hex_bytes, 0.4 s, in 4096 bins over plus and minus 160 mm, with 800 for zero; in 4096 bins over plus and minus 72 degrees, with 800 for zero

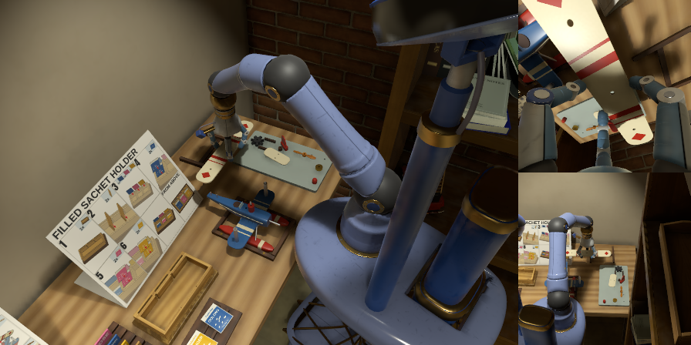R -134 909 933, 0 100 0, -7 0 100, 65, tips 0 -38 146, 41 24 147, -33 16 146. Base. Camera 1075, -3 74 67, 100 5 0

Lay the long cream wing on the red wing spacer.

65F2D68007F580180DA4980080080080080080080280F7F5800800800
